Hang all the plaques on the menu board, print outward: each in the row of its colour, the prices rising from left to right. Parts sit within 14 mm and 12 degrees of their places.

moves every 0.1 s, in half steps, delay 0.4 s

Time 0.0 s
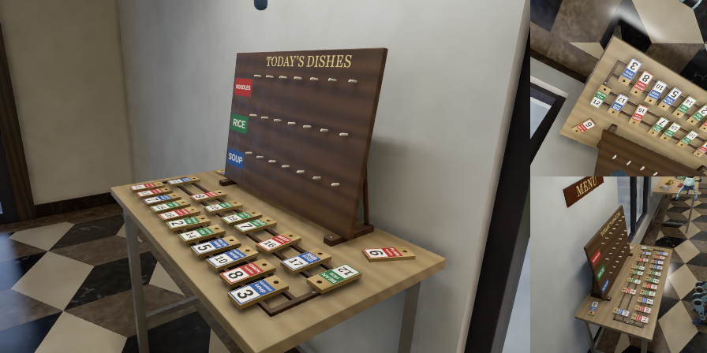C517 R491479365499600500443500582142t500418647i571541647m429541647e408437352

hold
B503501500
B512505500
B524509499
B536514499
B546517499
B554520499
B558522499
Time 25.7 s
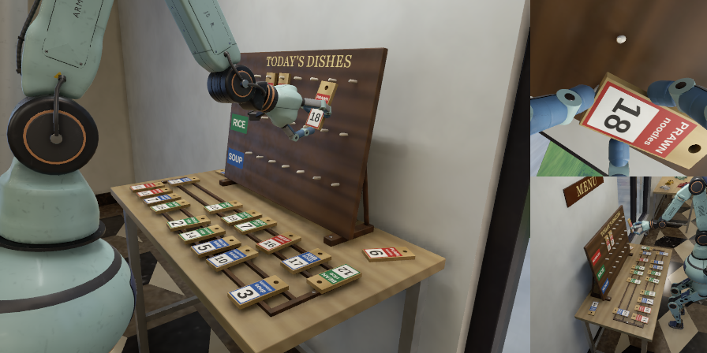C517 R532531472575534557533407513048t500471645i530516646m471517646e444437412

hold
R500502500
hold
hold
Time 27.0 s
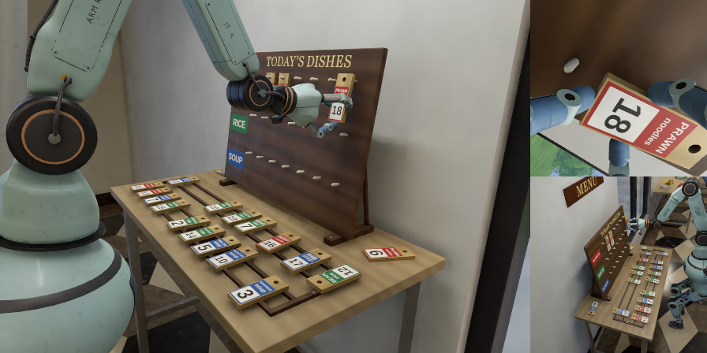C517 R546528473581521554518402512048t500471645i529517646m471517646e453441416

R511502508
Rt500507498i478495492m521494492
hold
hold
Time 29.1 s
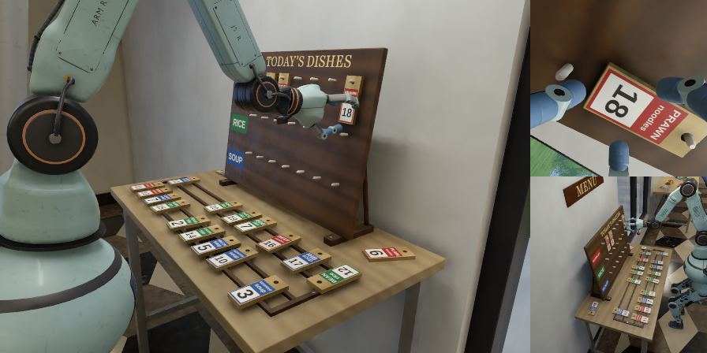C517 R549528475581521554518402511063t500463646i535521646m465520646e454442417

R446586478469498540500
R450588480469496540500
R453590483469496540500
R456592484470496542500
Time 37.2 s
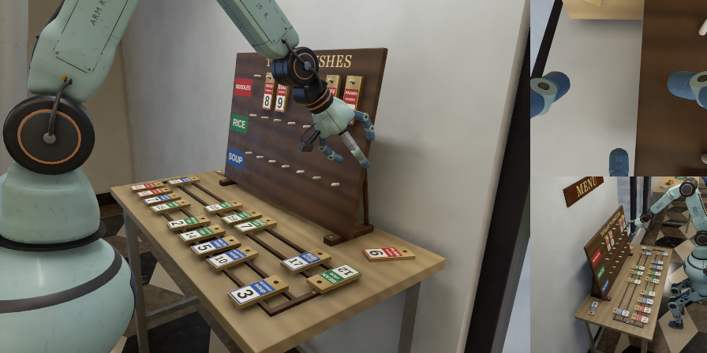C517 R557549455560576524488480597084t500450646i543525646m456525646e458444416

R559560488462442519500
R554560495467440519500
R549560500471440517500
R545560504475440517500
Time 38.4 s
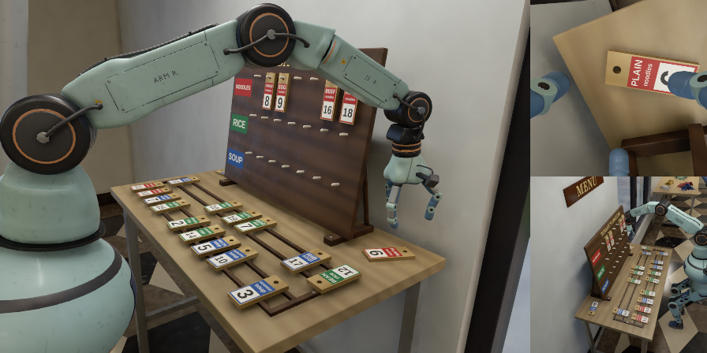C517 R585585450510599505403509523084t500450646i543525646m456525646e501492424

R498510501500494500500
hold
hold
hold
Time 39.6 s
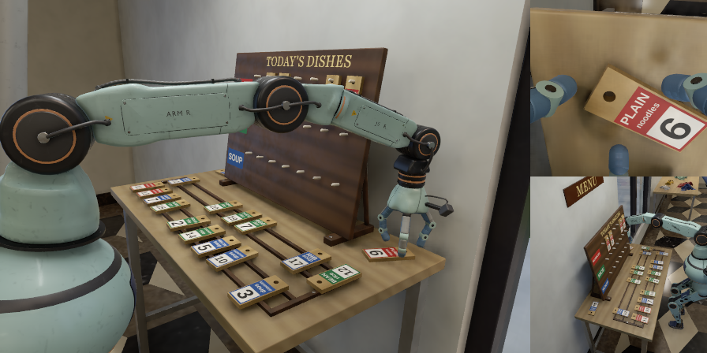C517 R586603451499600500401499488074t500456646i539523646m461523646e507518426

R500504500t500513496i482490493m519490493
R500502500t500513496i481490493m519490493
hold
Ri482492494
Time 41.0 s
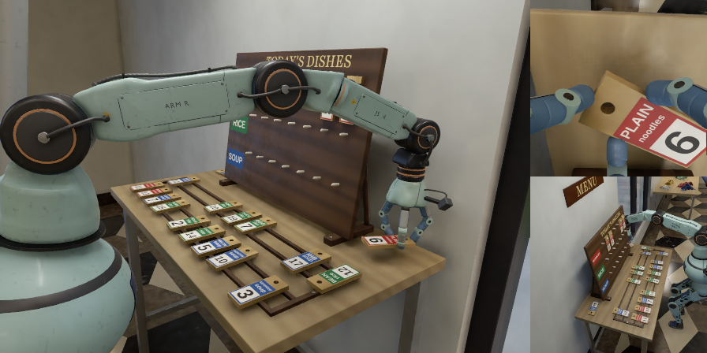C517 R585599450499600500401499490048t500470645i529515646m471515646e506511425

R411404514487498497500
R407412529486494494500i481492493m520493493
R404418546483488488500
R408422562480484483500
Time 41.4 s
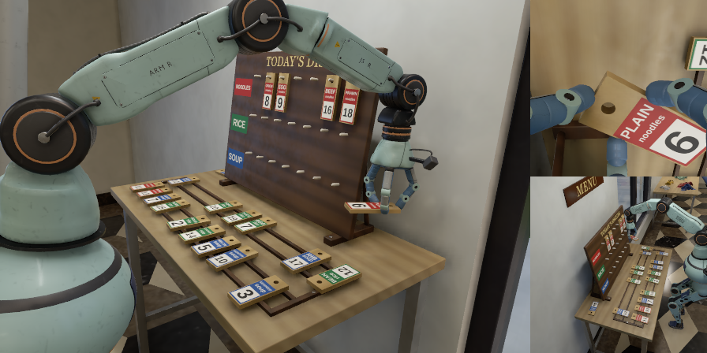C517 R570573446496600496400496493048t500471645i529516646m471515646e497483424

R413428577482480478500
R417434589485476474500
R420442594488474472500
R422450595492476471500
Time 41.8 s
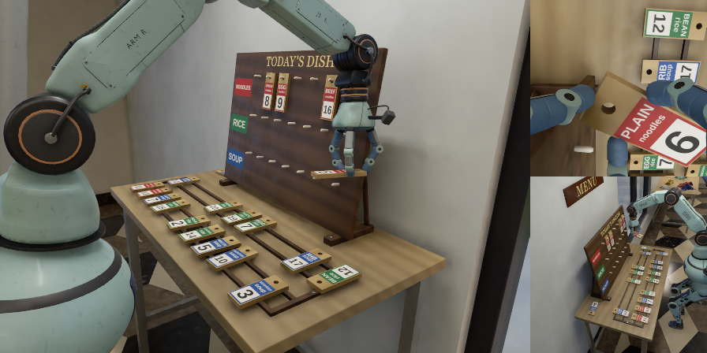C517 R552556451502599486401501489048t500471645i529516646m471516646e478461426

R421454596496474470500
R419456597498472470500
R420460594503474470500
R419462592507474470500
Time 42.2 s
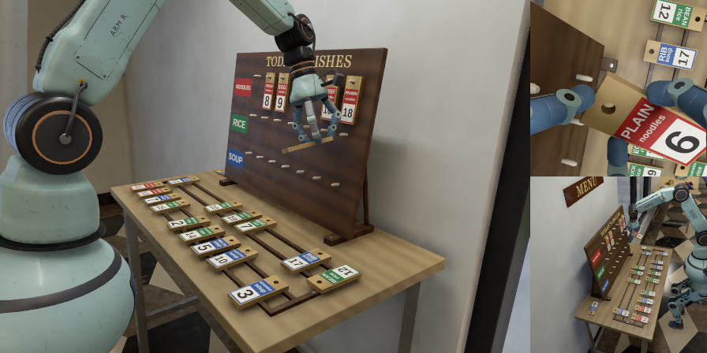C517 R533541471528593477407520469048t500471645i529516646m471516646e460449430

R419464592509474469500
R420464594513476469500t500509497i480493493m520493493
R425464596520478468500
R432464597525478465500
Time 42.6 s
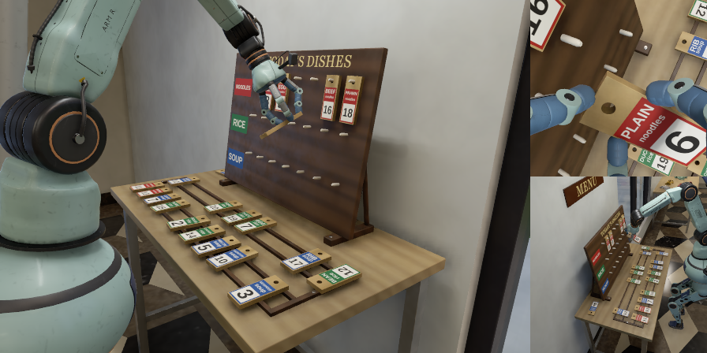C517 R519532490550585483420538454048t500471645i529516646m471516646e447444432

R443464600532478466500
R451464607539480467500
R461468609543482470500i480493493m521494493
R468470610546480472500
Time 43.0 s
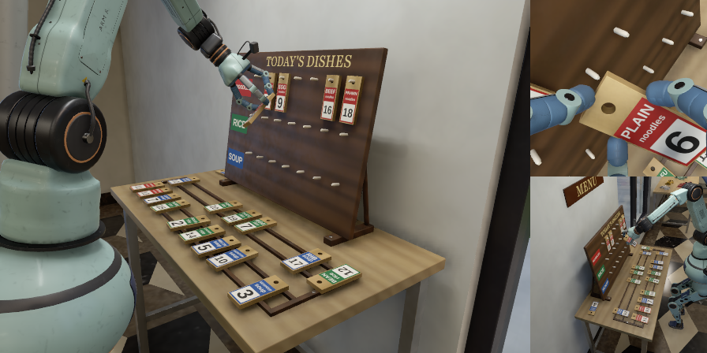C517 R500522513573568504444563446048t500471645i529516646m471516646e438443434

R475474611548478476500
R481480608548478480500
R493492584537482488500
R504498556523488493500
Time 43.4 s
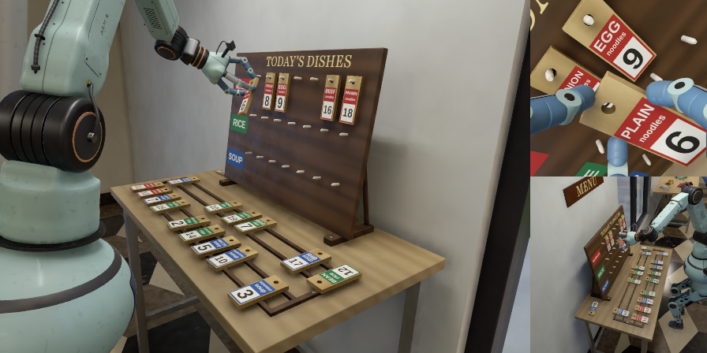C517 R491514537585543532470587462048t500471645i529516646m471516646e433445440

R508500525512496496500
hold
R502500499
Rt500508497i479494492
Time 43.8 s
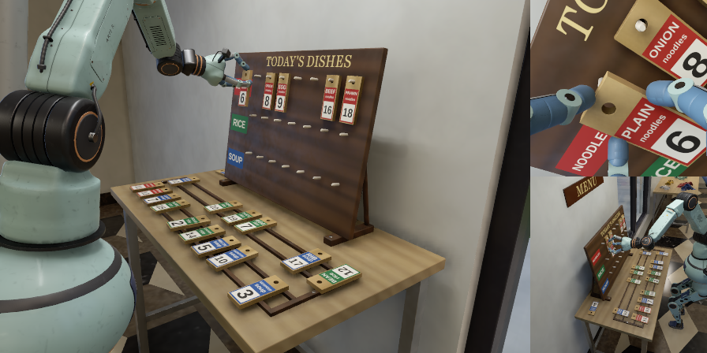C517 R487510557583521552484598485048t500471645i529516646m471516646e433451451

hold
hold
R502500499
hold
hold
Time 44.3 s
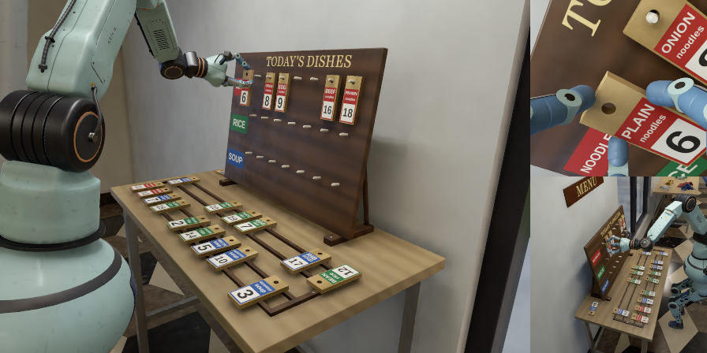C517 R488510561582517554486598490048t500471645i529516646m471516646e433453453

R504500504499500503500
R511500508496500504500
R518502513
R523504515m522494492
R526506516
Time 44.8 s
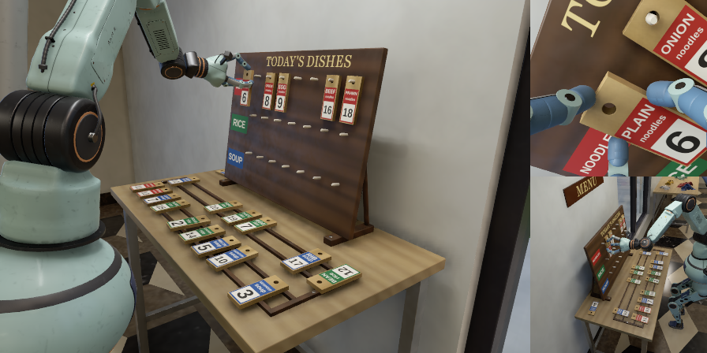C517 R488510561582518554486598490048t500472645i529516646m471516646e433453453

R524504517
R521502514t500507498i479494493m521493492
R519504511
R511502508
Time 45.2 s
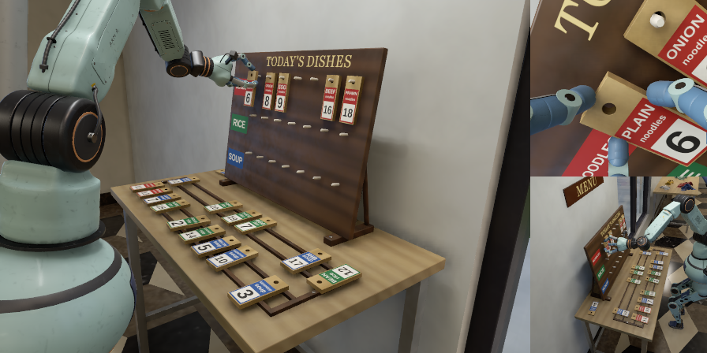C517 R492510563582520554484598488048t500472645i529516646m471517646e434455454

R504500503i478494492
hold
hold
Rt500503499i489497497m511496497
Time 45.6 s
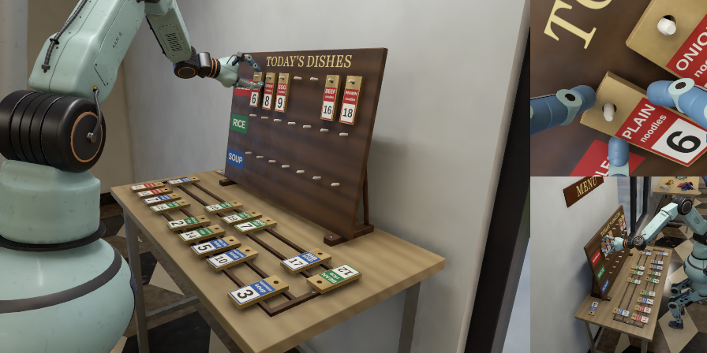C517 R497511566582520554484598488048t500472645i529516646m471517646e436457457

R497500499t500499500i500499500m501500500
R496500497t500498500i502501500m498501500
R494498496501500502500t500496500i503502500m497502500
R480496488502500504500t500488501i508506500m491505500
R462498479504502509500t500482501i515509500m485509500
R436512474519510529500t500484501i511506500m489506500
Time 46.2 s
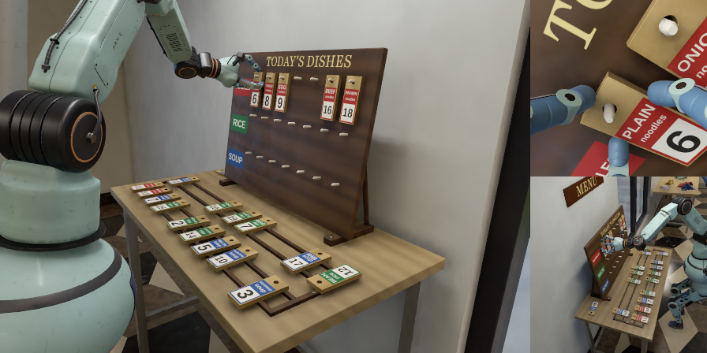C517 R497511566582520554484598488048t500471645i530517646m471517646e436457457

R412530477534518550500i506504500
R400548483541526560500i501501500
R403554490539530561500t500498500
R409560497538534562500
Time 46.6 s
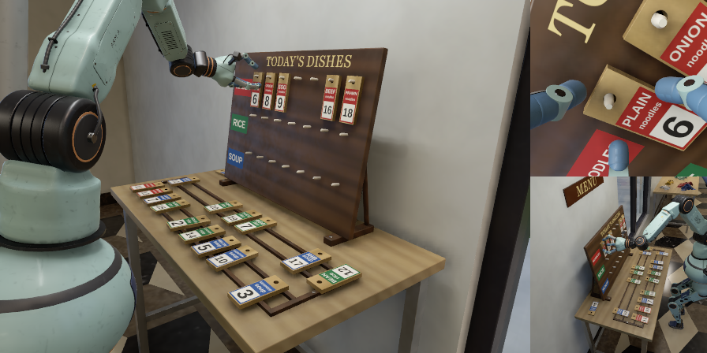C517 R492511564581522554481598490068t500460646i537521646m463522647e435455455

R411564500537536560500
R410566503535540556500
R414564503531542554500
R417566504530546554500
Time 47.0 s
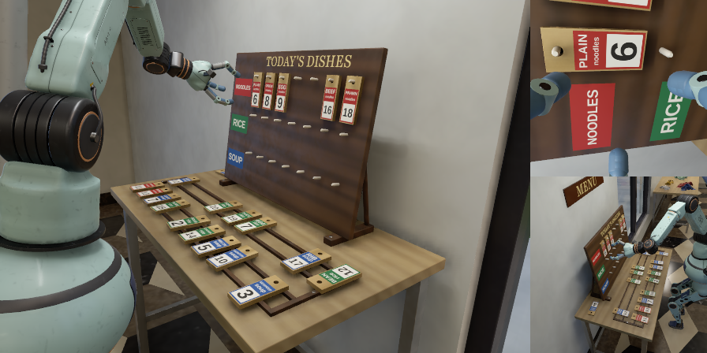C517 R475519560579536550450584518084t500451646i543525646m456525646e428453454

R417568504530550554500
R418570506528552551500
R420570506524554548500
R419570507522556547500
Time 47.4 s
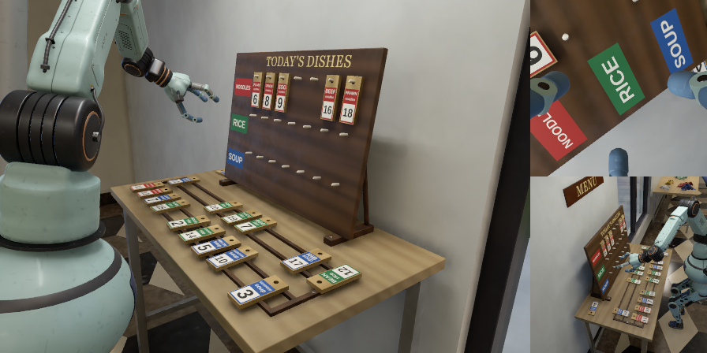C517 R452535560570559540431542559084t500450646i544525646m456525646e421457459

R423570507519558546500
R423572507519562546500
R426572508515564544500
R426572508512564541500
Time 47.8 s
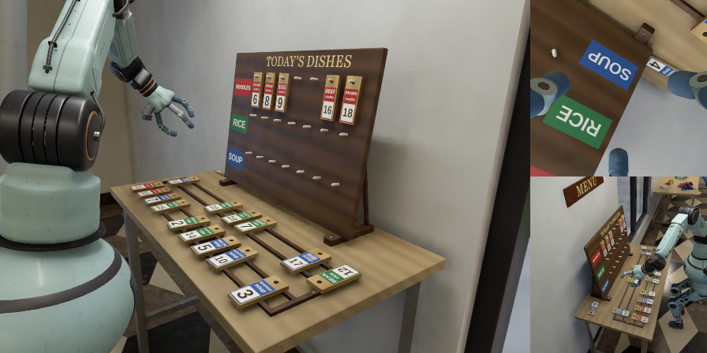C517 R434550560558576529453503588084t500450646i544525646m456525646e415465467

R428574509509566540500
R432574507506566539500
R432578507505570540500
R437580509501570538500
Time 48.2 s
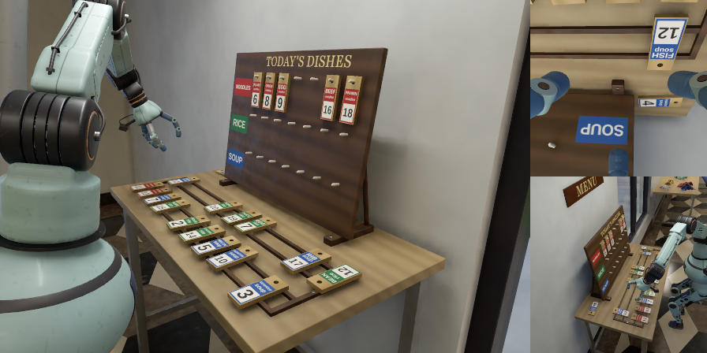C517 R417566562541590517500481598084t500450646i544525646m456525646e410475474

R444580508497568535500
R462566508496552527500
R482542505496532515500
R496522500497518508500
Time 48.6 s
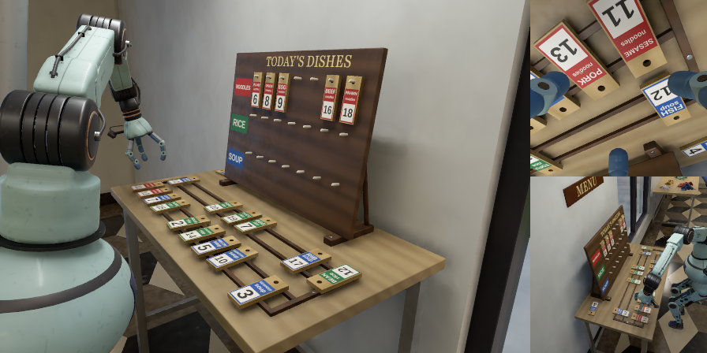C517 R400583563520598506553484583084t500450646i544525646m456525646e407489481

R500506500
hold
hold
R500520500501500502500t500506500i495497500m505497500
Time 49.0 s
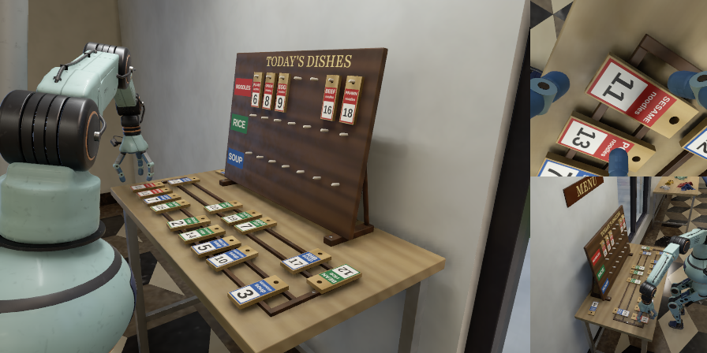C517 R391597565502600499583499556085t500450646i544525646m456525646e406503486

R500538500501502502500t500512500i490494500m511494500
R502540499t500512500i490494500
R500532500t500512500i490494500m510494500
R500520500t500510500i490494500m510494500
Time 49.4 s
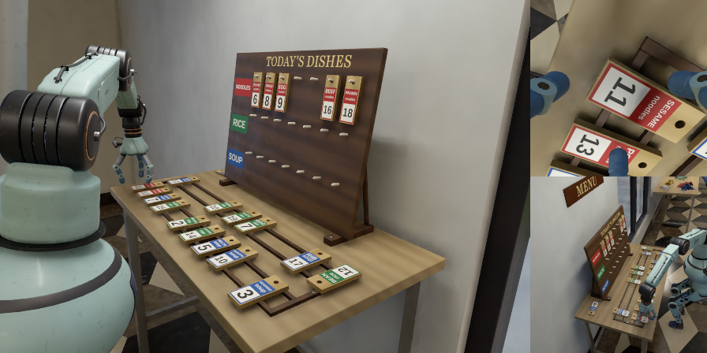C517 R390597565500600499584500554085t500450646i544525646m456525646e407503486

R500510500t500504499i495497499m505497499
R500504500t500508498i488493497m512493497
Rt500512496i482490493m518490493
Rt500513496i481490493m519490493
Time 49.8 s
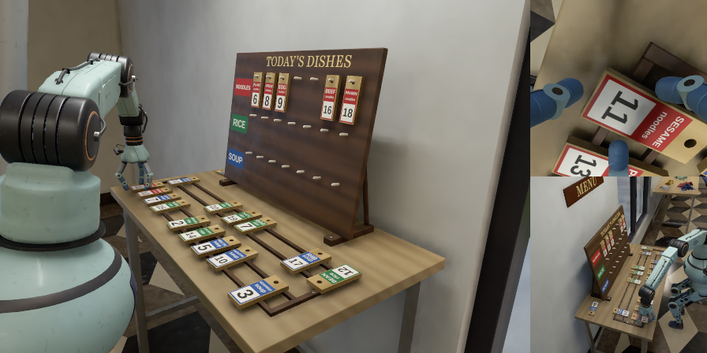C517 R391605565500600499585501553061t500462646i534520647m466519647e407508487

R500502500
hold
hold
R502482499m518492493
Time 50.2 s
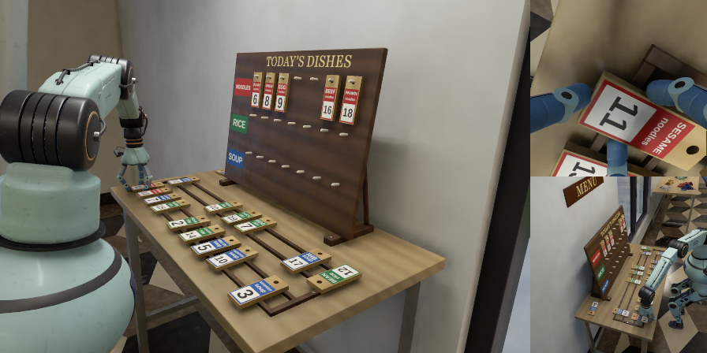C517 R391606565500600499585501553049t500469645i529515646m471515646e407509487

R509458496503500501500i481492493
R530436485504500504500
R558424473504498507500
R577420466506498508500
R586426461508500507500
R588432458511502508500
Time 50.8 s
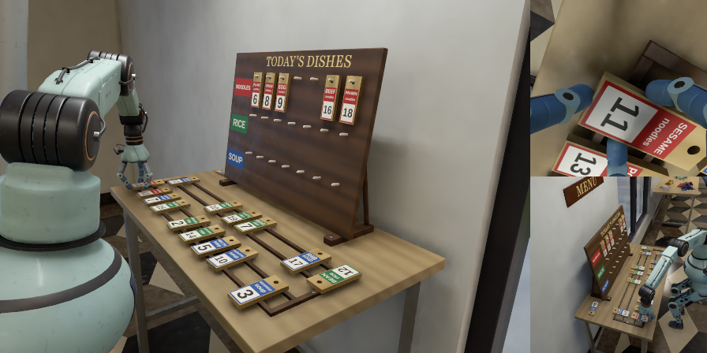C517 R391602564499600500585501553048t500470645i530515646m471515646e408504486

R590434457514502506500
R592436456518502504500
R596436454521504503500
R596440454525504501500i481493493m519493493
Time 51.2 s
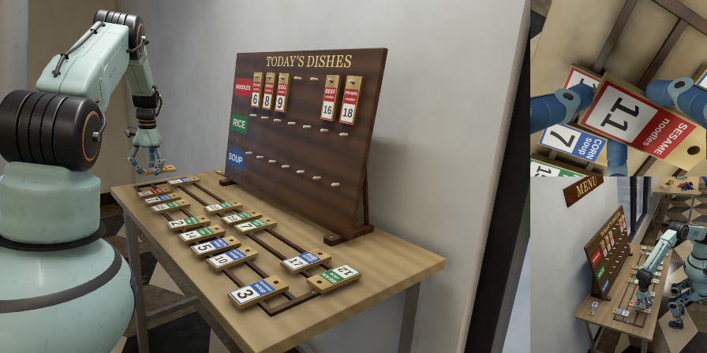C517 R406586557494600505584502554048t500470645i529515646m471515646e419482479

R596440454528504497500
R597440453529506492500
R597442453532508488500
R600444454534508483500
